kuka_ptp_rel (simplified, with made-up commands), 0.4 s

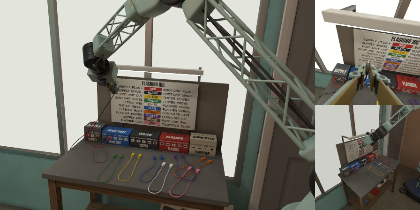R joints 26 44 82 111 -49 -72, 843 -661 395, 4 -80 -60, -100 -4 -1, 11. Torso joints 149. Camera 386 554 694, 16 -94 -28, -98 -18 4

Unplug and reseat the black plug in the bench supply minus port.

PTP_REL {A1 -0.50, A2 -4.30, A3 2.68, A4 2.90, A5 -0.43, A6 -2.80}
GRIP(0.0)
